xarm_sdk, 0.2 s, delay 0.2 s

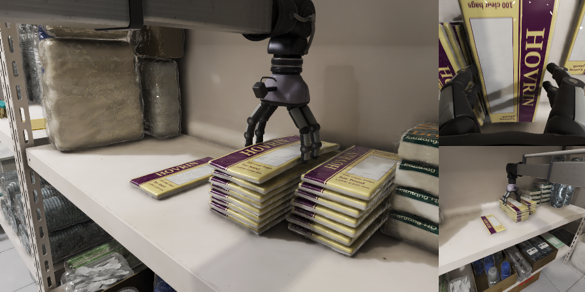R 991 29 110, 0 -1 -100, -1 100 -1, 119, tips 18 -67 147, 18 67 147, -18 67 147, -18 -68 147. Camera 460 -312 297, 69 67 -29, 70 -71 2
arm.set_servo_cartesian([990.8, 29.4, 110.4, -179.7, -0.1, -179.5])
arm.set_gripper_position(802)
arm.move_thumb(18.1, -67.4, 146.7)
arm.move_index(18.4, 67.5, 146.7)
arm.move_middle(-18.4, 66.9, 146.9)
arm.move_ring(-18.4, -67.9, 146.6)

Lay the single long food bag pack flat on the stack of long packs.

arm.set_servo_cartesian([990.6, 29.5, 110.6, -179.7, 0.0, -179.5])
arm.set_gripper_position(850)
arm.move_thumb(18.1, -73.4, 146.8)
arm.move_index(18.4, 73.5, 146.0)
arm.move_middle(-18.4, 72.9, 146.9)
arm.move_ring(-18.4, -72.9, 146.6)
